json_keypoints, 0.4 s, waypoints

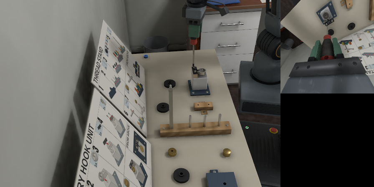R 380 224 257, 1 2 -100, 11 99 2, 32. Base. Camera 289 1244 807, 24 -74 -63, -97 -24 -8
{"arm": {"points": [378.9, 221.2, 376.5, 377.0, 198.3, 256.0, 382.7, 249.6, 257.2]}, "base": [0.0, 0.0, 0.000]}

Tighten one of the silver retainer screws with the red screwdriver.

{"arm": {"points": [379.4, 222.2, 372.6, 362.8, 212.1, 252.3, 397.5, 235.5, 252.9]}, "base": [0.1, 0.0, 0.000]}
